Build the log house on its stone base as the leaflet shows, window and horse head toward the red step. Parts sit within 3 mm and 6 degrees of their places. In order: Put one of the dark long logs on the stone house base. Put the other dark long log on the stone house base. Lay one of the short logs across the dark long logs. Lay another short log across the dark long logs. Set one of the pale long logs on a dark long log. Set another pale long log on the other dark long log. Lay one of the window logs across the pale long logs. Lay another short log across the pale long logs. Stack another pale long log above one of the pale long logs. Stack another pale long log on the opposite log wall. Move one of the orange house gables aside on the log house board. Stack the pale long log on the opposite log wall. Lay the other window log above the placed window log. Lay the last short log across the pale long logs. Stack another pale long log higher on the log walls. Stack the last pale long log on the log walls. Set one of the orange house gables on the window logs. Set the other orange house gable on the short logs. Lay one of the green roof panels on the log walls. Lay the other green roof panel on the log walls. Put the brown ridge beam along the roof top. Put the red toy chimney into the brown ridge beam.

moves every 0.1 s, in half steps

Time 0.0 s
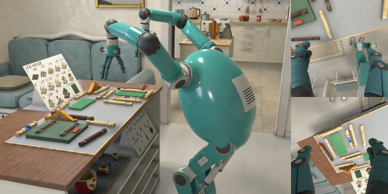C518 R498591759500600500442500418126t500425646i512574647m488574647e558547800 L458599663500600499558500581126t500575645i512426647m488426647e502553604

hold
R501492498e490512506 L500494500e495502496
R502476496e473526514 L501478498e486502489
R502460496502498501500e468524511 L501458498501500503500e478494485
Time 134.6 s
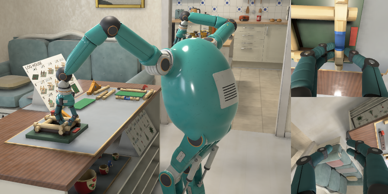C518 R558596833489595528432513428032t500475645i512524647m488524647e637556807 L405647617496600504595505469019t500519645i512482647m488482646e461536618

Lt500503500i500496500m500496500
Lt500505500i500495500m500494500
Lm500494500
L500500500m500496500
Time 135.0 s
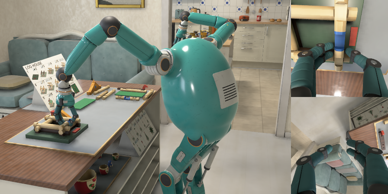C518 R558596833489595528432513428032t500475645i512524647m488524647e637556807 L405647617496600504595505469029t500523645i512477647m488477646e461537618

hold
hold
L500496500
L500488500
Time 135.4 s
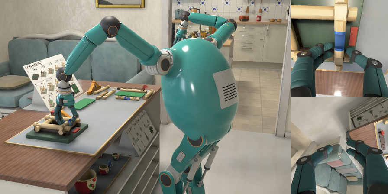C518 R558596833489595528432513428032t500475645i512524647m488524647e637556807 L405647617496600504595505469031t500524645i512476647m488475646e461536618

L500472500m500501501
L500456500
L500452500
L500456500m500501500
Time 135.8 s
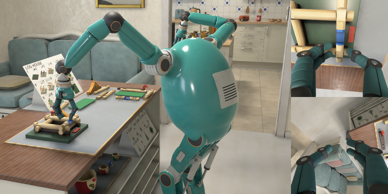C518 R558596833489595528432513428032t500475645i512524647m488524647e637556807 L405638617496600504595505469031t500524645i512476647m488476647e464532620

L500468500
L500484500
hold
hold
B500500499
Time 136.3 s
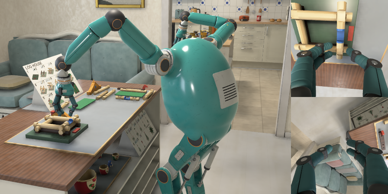C518 R558596833489595528432513428032t500475645i512524647m488524647e637556807 L405635617496600504595505469031t500524645i512476647m488476647e466530621

B501500489
B504499472
B506499455
B507499445
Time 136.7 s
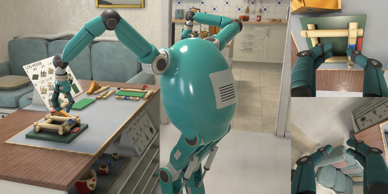C518 R571596834491595529425513435032t500475645i512524647m488524647e644556803 L398635634496600504592505460031t500524645i512476647m488476647e460530630

B507499446
B506499456
B503499474
hold
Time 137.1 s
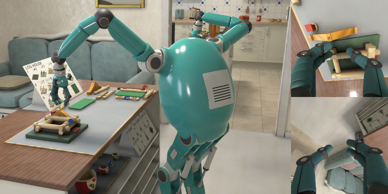C518 R585596834495595530418513444032t500475645i512524647m488524647e657556793 L391635655497600504587505450031t500524645i512476647m488476647e451530646

hold
hold
hold
hold
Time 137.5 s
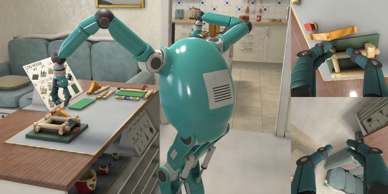C518 R585596834495595530418513444032t500475645i512524647m488524647e657556793 L391635654497600504587505451031t500524645i512476647m488476647e452530645

hold
hold
L499494502500508500500
L499488506500516500500
L497488510499522502500
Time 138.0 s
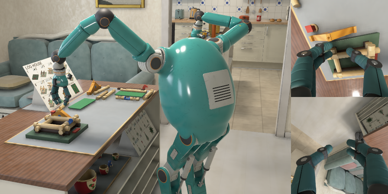C518 R585596834495595530418513444032t500475645i512524647m488524647e657556793 L391634654497600505584505446031t500524645i512476647m488476647e452530645

L497492512499528502500
L497496516497532501500
L497498516497536501500
L497500516497538501500
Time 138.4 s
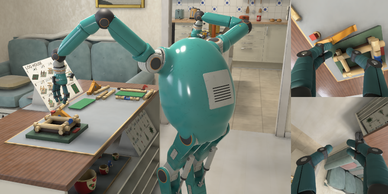C518 R585596834495595530418513444032t500475645i512524647m488524647e657556793 L391632657497600504569504427031t500524645i512476647m488476647e452530645

L497500516499538502500
L495500515499536502500
L495502515499536502500
L497502516499538502500
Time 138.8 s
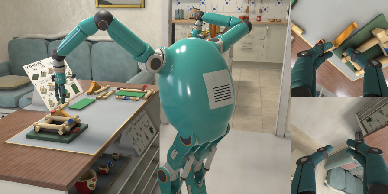C518 R585596834495595530418513444032t500475645i512524647m488524647e657556793 L390633661497600503546504411031t500524645i512476647m488476647e451532643

L497502516497538501500
L497502516498538499500
L497504516500536500500
L497502516499536502500
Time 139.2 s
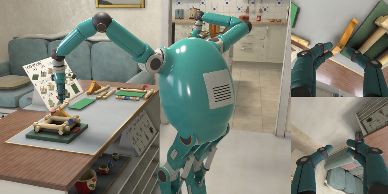C518 R585596834495595530418513444032t500475645i512524647m488524647e657556793 L389633664498600503519504402031t500524645i512476647m488476647e449534642

L497502516497536501500
L497504516497536501500e492516489
L495504515499538502500
L497504516500538500500
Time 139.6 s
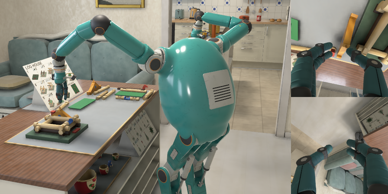C518 R585596834495595530418513444032t500475645i512524647m488524647e657556793 L388634668498600502491502400031t500524645i512476647m488476647e448537640

L497502516499536502500
L497504516499536502500
L497504516499538502500
L497504516498538499500
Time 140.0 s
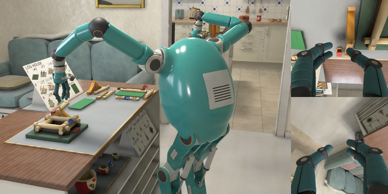C518 R585596834495595530418513444032t500475645i512524647m488524647e657556793 L387634671498600502464501407031t500524645i512476647m488476647e446540639

L495504515498538499500
L495504515499536502500
L497504516499536502500
L497506516500538500500
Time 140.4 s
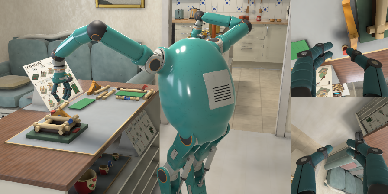C518 R585596834495595530418513444032t500475645i512524647m488524647e657556793 L386635675499600502439500421031t500524645i512476647m488476647e444543638

L497506516500538500500
L497504516499536502500
L497504516497536501500
L497506516498538499500
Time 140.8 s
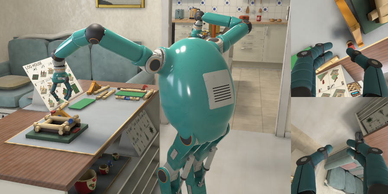C518 R585596834495595530418513444032t500475645i512524647m488524647e657556793 L386637678499600501419500441031t500524645i512476647m488476647e441547638

L495506515500538500500
L495504515499536502500
L498504514499536502500
L497504516500536500500
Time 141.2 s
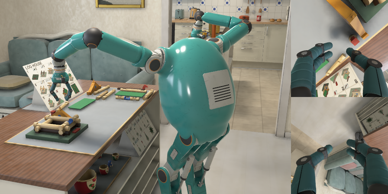C518 R585596834495595530418513444032t500475645i512524647m488524647e657556793 L385638681499600501406499466031t500524645i512476647m488476647e439551637

L497504516500538500500
L497506516498538499500
L497506516498538499500
L497506516500538500500
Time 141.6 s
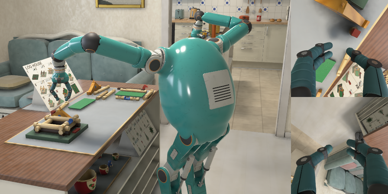C518 R585596834495595530418513444032t500475645i512524647m488524647e657556793 L384639685500600500400500494031t500524645i512476647m488476647e436557637

L495506520499536502500
L490514540499528502500
L484524561500520500500
L480534579500512500500
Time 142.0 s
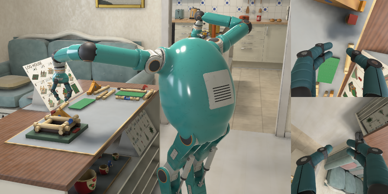C518 R585596834495595530418513444032t500475645i512524647m488524647e657556793 L382642693500600500401500515031t500524645i512476647m488476647e431571639

L478536592
L481534586
L485532573
L488526552
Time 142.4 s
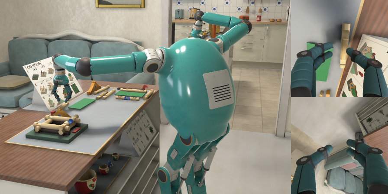C518 R585596834495595530418513444032t500475645i512524647m488524647e657556793 L378649711500600500402500518031t500524645i512476647m488476647e425589654

L491520533
L497512516
hold
hold
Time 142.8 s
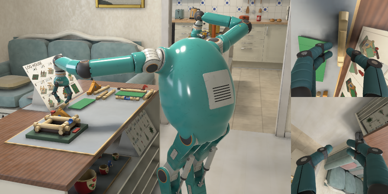C518 R585596834495595530418513444032t500475645i512524647m488524647e657556793 L377652716500600500402500517031t500524645i512476647m488476647e424592658

hold
L493514497
L487526496498498499500
L490534497
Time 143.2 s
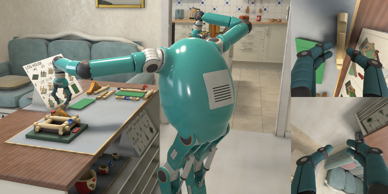C518 R585596834495595530418513444032t500475645i512524647m488524647e657556793 L375655715500600499401500517031t500524645i512476647m488476647e424594659

L495532497
L499526497
L500516500
hold
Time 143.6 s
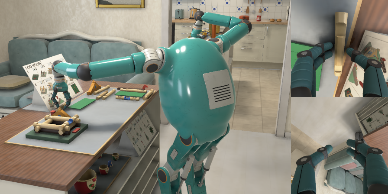C518 R585596834495595530418513444032t500475645i512524647m488524647e657556793 L375660715500600499401500517031t500524645i512476647m488476647e424596660

hold
hold
Lt500495500i500506500m500506500
L500500500
Lt500495500m500506500
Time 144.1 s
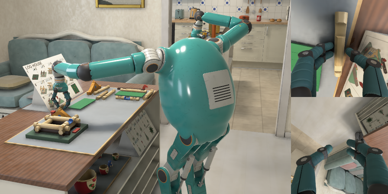C518 R585596834495595530418513444032t500475645i512524647m488524647e657556793 L375661715500600499401500517024t500521645i512480647m488480647e424596660

Lt500495500i500506500m500506500
Lt500495500i500506500m500506500
Lt500499500i500501500m500502500
Lt500496498i500504498m500504498
Lt500491496i500507497m500507497
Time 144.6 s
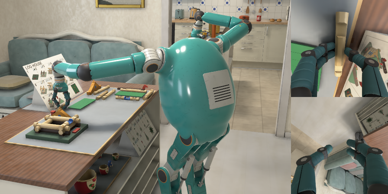C518 R585596834495595530418513444032t500475645i512524647m488524647e657556793 L375661715500600499401500517019t500519646i512483647m488483648e424596660

Lt500488495i500509496m500509496
hold
L500494500m500509497
L500484500
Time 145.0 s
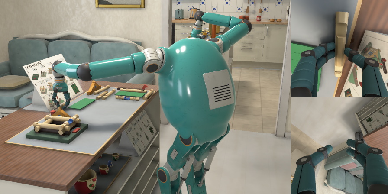C518 R585596834495595530418513444032t500475645i512524647m488524647e657556793 L375660715500600499401500517017t500518645i512484646m488484647e424596660

L501470494
L501456485
L501448465500502500500
L500444440500504500500
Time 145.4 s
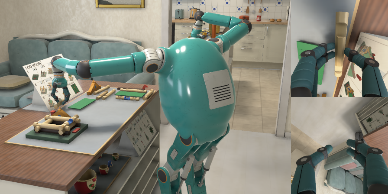C518 R585596834495595530418513444032t500475645i512524647m488524647e657556793 L375652711500600499401500517017t500518645i512484646m488484647e425591656

L501446420500504500500
L501452410501504498500
L501460405501504498500
L501466405500504500500
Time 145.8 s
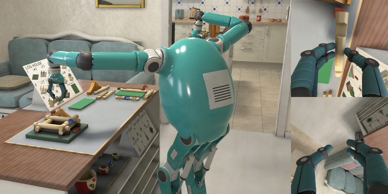C518 R585596834495595530418513444032t500475645i512524647m488524647e657556793 L375641692500600500402500520017t500518645i512484646m488484647e429577642

L503470406500504500500
L501474405501504498500
L501478405501504498500e538402500
L500480402500504500500e535424501
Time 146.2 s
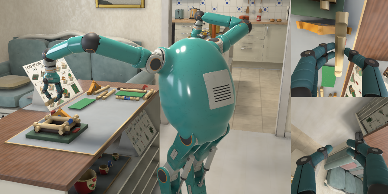C518 R585596834495595530418513444032t500475645i512524647m488524647e657556793 L376636672500600500403500523017t500518645i512484646m488484647e437554638

L502482399500504500500
L502490399498504499500
L501494401500504500500
L501502401500504500500
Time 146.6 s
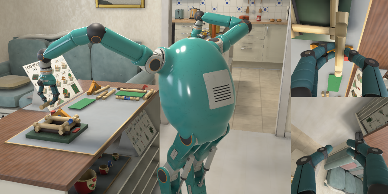C518 R585596834495595530418513444032t500475645i512524647m488524647e657556793 L376633650500600500403500526017t500518645i512484646m488484647e443545637

L500510407498504499500
L502522423498504499500
L501530447
L500530471500502500500
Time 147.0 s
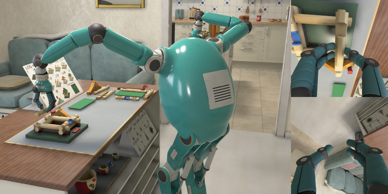C518 R585596834495595530418513444032t500475645i512524647m488524647e657556793 L376637634500600500404500528017t500518645i512484646m488484647e444546635

L500524487
hold
hold
hold
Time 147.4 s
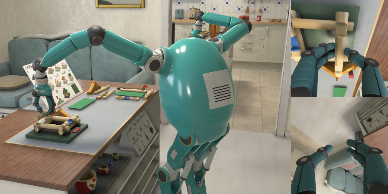C518 R585596834495595530418513444032t500475645i512524647m488524647e657556793 L376640632500600500404500529017t500518645i512484646m488484647e443548634

L498510499
L495522496499498497500
L495526496
L496522498
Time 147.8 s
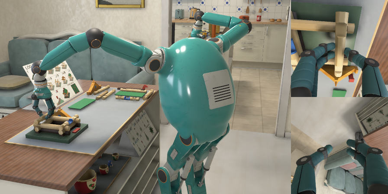C518 R585596834495595530418513444032t500475645i512524647m488524647e657556793 L376644631502600499404502528017t500518645i512484646m488484647e441551634

L500516500
L500512500
L502510501
L500506500
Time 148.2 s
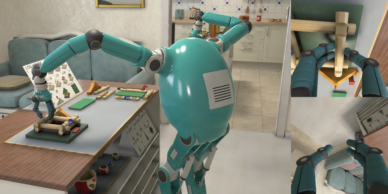C518 R585596834495595530418513444032t500475645i512524647m488524647e657556793 L376647631502600499404502528017t500518645i512484646m488484647e440552634

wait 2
L500500500
hold
Lt500492497i500506498m500507498
Lt500497499i500502499m500502499
Lt500501500i500499500m500499500
Lt500502500i500498500m500498500
Lt500503500i500497500m500497500
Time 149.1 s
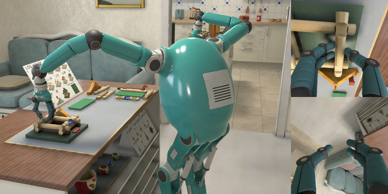C518 R585596834495595530418513444032t500475645i512524647m488524647e657556793 L376647631502600499404502528020t500520645i512482647m488482647e440553634

Lt500504500i500496500m500496500
hold
Li500497500m500497500
hold
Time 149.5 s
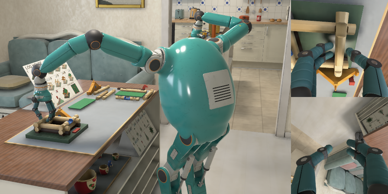C518 R585596834495595530418513444032t500475645i512524647m488524647e657556793 L376647631502600499404502528029t500524645i512478647m488478647e440553634

hold
Li500499500
L500494500
L500484500
L502470501
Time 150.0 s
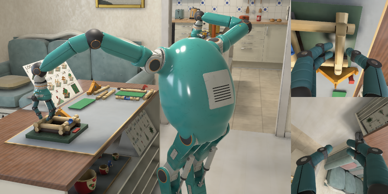C518 R585596834495595530418513444032t500475645i512524647m488524647e657556793 L376644631501600499404502528029t500524645i512477647m488477647e441552634

L502458501
L500446500
L500442500
L500450500
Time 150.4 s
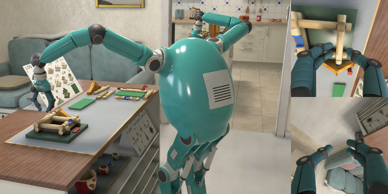C518 R585596834495595530418513444032t500475645i512524647m488524647e657556793 L376633631501600499404501528029t500524645i512477647m488477647e443546635

L500462500
L500480500
hold
hold
hold
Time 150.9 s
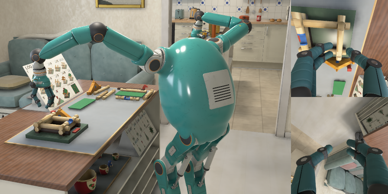C518 R585596834495595530418513444032t500475645i512524647m488524647e657556793 L376629631501600499404502528029t500524645i512477647m488477647e445544635

B502498494
B506496482
B511492468
L498498504500500500500 B515489456
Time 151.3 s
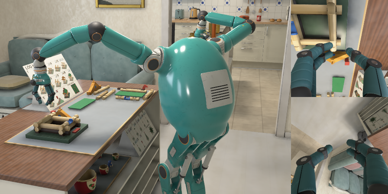C518 R594596836497595531415513449032t500475645i512524647m488524647e662556791 L372630648501600500406502535029t500524645i512477647m488477647e442544644

B519486446
B522484438
B523482432
B524481427
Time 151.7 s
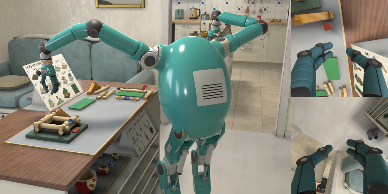C518 R622596839503595531407513467032t500475645i512524647m488524647e679556782 L367629697501600499415502552029t500524645i512477647m488477647e435544678

B525481425
B525481424
B525481427
B523482432
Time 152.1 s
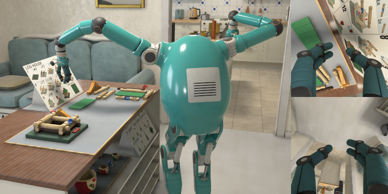C518 R654596836509595529402513488032t500475645i512524647m488524647e697556767 L374629754501600499428502570029t500524645i512477647m488477647e436544720

B520485439
B517487448
B514490459
B510493471
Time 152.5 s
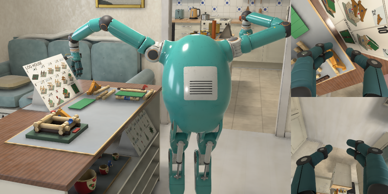C518 R674596829513595528401513503032t500475645i512524647m488524647e707556755 L385629790501600498439502579029t500524645i512477647m488477647e442544750

B506496484
hold
hold
hold
